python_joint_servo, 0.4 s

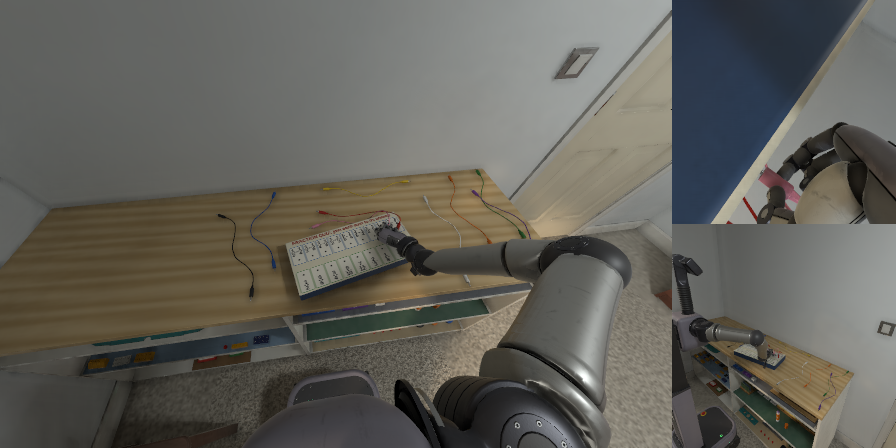R joints 96 60 32 101 -64 40 -99, 556 -247 66, 90 -28 -34, 30 95 0, 1, tips 14 28 90, 16 47 91, 5 38 53, -8 37 47. Torso joints 786. Base. Head -8 52. Camera 125 -12 672, 61 -8 -79, -14 -99 0
arm.servo_j([1.678, 1.041, 0.567, 1.762, -1.111, 0.703, -1.734])
arm.gripper.move(0.001)
arm.move_thumb(0.014, 0.028, 0.090)
arm.move_index(0.016, 0.047, 0.091)
arm.move_middle(0.005, 0.038, 0.053)
arm.move_ring(-0.008, 0.037, 0.047)
torso.move(0.786)
base.move(0.000, 0.000, 0.000)
head.move(-0.140, 0.909)

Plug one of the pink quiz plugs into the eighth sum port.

arm.servo_j([1.647, 1.021, 0.567, 1.730, -1.126, 0.711, -1.699])
arm.gripper.move(0.000)
arm.move_thumb(0.017, 0.043, 0.082)
arm.move_index(0.020, 0.031, 0.079)
